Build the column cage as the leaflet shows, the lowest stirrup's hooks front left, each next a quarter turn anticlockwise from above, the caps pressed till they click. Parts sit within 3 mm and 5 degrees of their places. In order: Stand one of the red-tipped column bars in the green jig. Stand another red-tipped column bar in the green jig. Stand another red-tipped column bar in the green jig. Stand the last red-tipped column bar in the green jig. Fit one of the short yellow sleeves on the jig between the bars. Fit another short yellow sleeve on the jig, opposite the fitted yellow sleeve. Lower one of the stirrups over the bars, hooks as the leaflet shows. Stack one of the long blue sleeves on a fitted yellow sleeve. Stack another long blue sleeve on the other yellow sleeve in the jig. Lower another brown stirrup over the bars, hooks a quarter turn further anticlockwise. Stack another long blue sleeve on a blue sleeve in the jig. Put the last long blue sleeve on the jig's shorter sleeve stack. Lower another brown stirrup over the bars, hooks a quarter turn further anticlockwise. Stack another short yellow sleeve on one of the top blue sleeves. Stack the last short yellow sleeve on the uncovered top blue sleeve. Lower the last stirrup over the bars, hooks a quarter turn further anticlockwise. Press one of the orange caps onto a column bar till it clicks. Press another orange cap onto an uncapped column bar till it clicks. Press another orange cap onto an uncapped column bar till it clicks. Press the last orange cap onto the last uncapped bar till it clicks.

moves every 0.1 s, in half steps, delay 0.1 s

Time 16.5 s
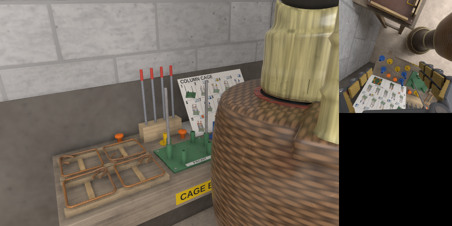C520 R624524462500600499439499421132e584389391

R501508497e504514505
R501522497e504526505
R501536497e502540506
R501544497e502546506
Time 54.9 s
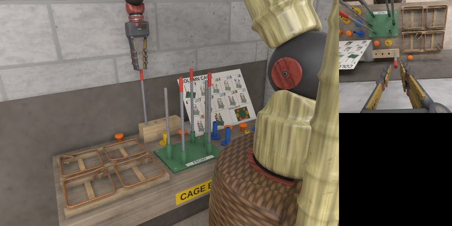C520 R468540507500600499411500454027e521445419

R500546496
R500532494
R500512496500500500500
hold
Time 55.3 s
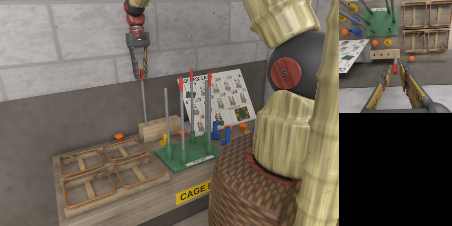C520 R468548507500600500411500454025e520447421

hold
R501496497
hold
hold
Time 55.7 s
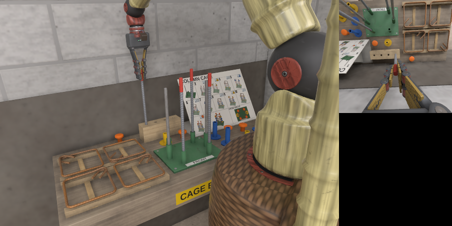C520 R468549507500600499411500454010e520448421

R501460497
R499420498
R499376498
R506362489
